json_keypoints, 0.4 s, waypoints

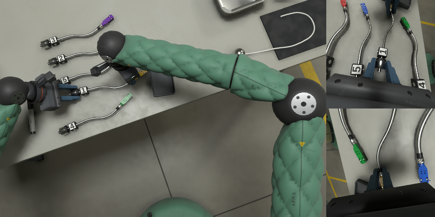R 822 11 841, -22 -9 -97, 89 39 -24, 11. L 818 213 842, 1 -62 -79, -100 -3 1, 27. Camera 560 -40 1783, 14 -4 -99, -23 -97 0
{"right": {"points": [848.4, 21.8, 957.9, 807.6, 4.8, 845.2, 835.5, 17.2, 837.7]}, "left": {"points": [817.2, 287.7, 936.7, 794.9, 212.8, 842.7, 841.9, 214.1, 842.3]}}

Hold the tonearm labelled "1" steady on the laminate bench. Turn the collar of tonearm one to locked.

{"right": {"points": [795.1, -2.3, 958.2, 809.0, 4.9, 838.8, 827.0, 13.0, 843.1]}, "left": {"points": [816.4, 287.1, 937.5, 808.0, 213.2, 842.9, 828.1, 213.8, 842.8]}}
